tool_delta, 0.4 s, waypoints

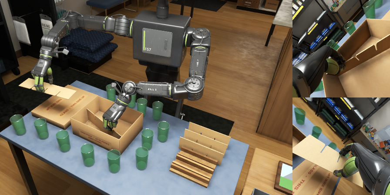R -485 759 1100, -1 100 -2, -30 -2 -95, 61, tips 15 8 125, 23 83 126, 6 85 125, -10 41 58, -22 41 53. L -148 884 938, -6 100 -5, 70 8 71, 0, tips 15 -39 124, 24 -52 125, 5 -52 125, -10 -43 56, -22 -42 51. Base. Camera 981, 2 60 80, 100 -3 0

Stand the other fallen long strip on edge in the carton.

R500500500500500500497t500502500i500500500m500498500r500499501l500500500 L500501502t502487495i498506498m500506498r500500500l500500500 B500500500
